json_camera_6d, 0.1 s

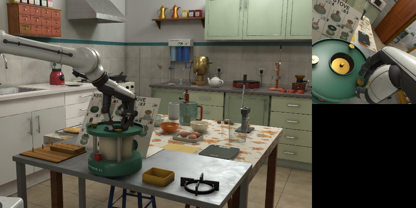R -145 83 1265, 1 98 19, 78 -13 62, 34, tips 21 39 177, 33 94 178, 9 94 178, -14 57 94, -30 55 84. Base. Camera 483, 1 -99 -15
{"arm": {"position": [-0.145, 0.083, 1.265], "rotation": [-0.632, -0.137, 0.763, 0.775, -0.131, 0.618], "gripper": 0.034, "thumb": [0.021, 0.039, 0.177], "index": [0.033, 0.094, 0.178], "middle": [0.009, 0.094, 0.178], "ring": [-0.014, 0.057, 0.094], "little": [-0.030, 0.055, 0.084]}, "base": [0.000, 0.000, 0.000]}

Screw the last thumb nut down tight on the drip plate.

{"arm": {"position": [-0.143, 0.083, 1.266], "rotation": [-0.790, -0.108, 0.604, 0.613, -0.163, 0.773], "gripper": 0.034, "thumb": [0.021, 0.039, 0.177], "index": [0.033, 0.094, 0.178], "middle": [0.009, 0.094, 0.178], "ring": [-0.014, 0.057, 0.094], "little": [-0.030, 0.055, 0.084]}, "base": [0.000, 0.000, 0.000]}
